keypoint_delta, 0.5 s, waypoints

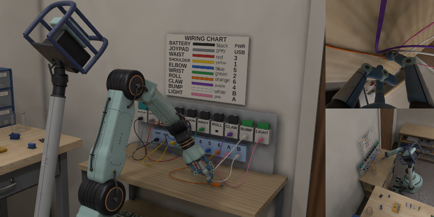R 187 623 1492, 50 85 -15, 82 -52 -25, 33, tips 0 28 102, 20 11 147, -20 12 147. Base. Camera 652, 0 22 98, 100 -1 0

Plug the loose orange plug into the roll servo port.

R501517501500499500500499500t500500500i500500500m500500500 B500500500
